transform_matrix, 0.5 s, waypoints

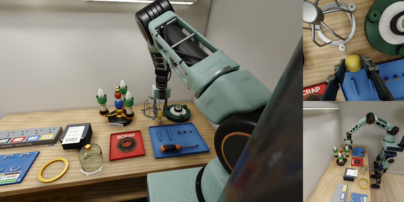R 610 27 68, 1 0 -100, 2 -100 0, 42. Base. Camera -87 187 580, 85 -13 -51, -14 -99 2
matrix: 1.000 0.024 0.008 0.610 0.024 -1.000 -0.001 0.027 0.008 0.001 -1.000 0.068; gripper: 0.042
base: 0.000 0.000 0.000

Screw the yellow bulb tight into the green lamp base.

matrix: 0.849 0.529 0.002 0.623 0.529 -0.849 0.004 -0.005 0.004 -0.002 -1.000 0.105; gripper: 0.039
